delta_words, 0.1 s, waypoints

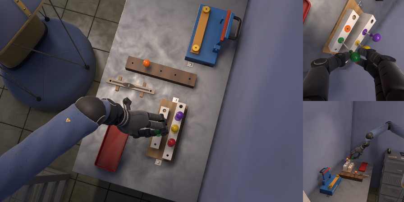R 11 1295 129, 60 79 -14, 79 -54 29, 15, tips 0 -19 176, 15 20 178, -15 19 178. Base. Camera 2225, -1 98 18, 100 1 0

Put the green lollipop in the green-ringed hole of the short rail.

R left 1 down 5 tipaway 0 close 15t500510496i500490497m500493498 B500500500
